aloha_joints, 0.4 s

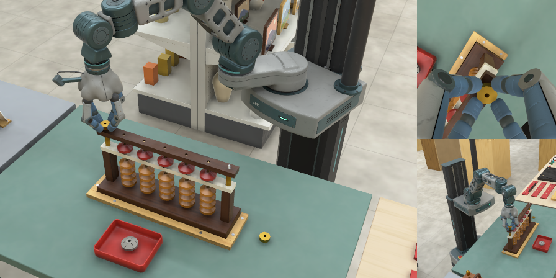R joints 29 -24 33 67 0 80 166, 664 -119 226, 0 0 -100, -99 -15 0, 24, tips 0 -21 157, 22 0 157, 0 22 155, -20 0 157. Torso joints 590. Base. Camera 1262 828 1044, -56 -54 -62, -70 71 1
[0.502, -0.419, 0.572, 1.176, 0.007, 1.393, 2.902, 0.15, 0.000, -0.021, 0.157, 0.022, 0.000, 0.157, 0.000, 0.022, 0.155, -0.020, 0.000, 0.157, 0.590, 0.000, 0.000, 0.000]

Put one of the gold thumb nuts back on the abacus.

[0.584, -0.525, 0.603, 1.129, 0.010, 1.408, 2.343, 0.20, 0.000, -0.027, 0.157, 0.026, 0.000, 0.157, 0.000, 0.024, 0.156, -0.027, 0.000, 0.157, 0.591, 0.000, 0.000, 0.000]
